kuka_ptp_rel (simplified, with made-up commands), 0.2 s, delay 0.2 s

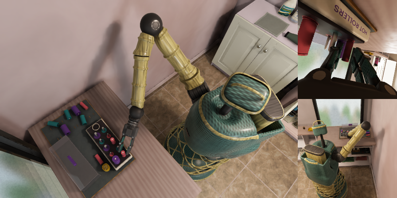R joints 148 29 28 137 144 -24 160, 612 23 103, 50 76 -42, -84 55 0, 35. Torso joints 413. Base. Camera 571 294 1212, -14 -45 -88, -97 25 3

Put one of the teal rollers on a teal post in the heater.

PTP_REL {A1 2.38, A2 1.38, A3 0.99, A4 -0.98, A5 0.22, A6 4.76, A7 1.12}
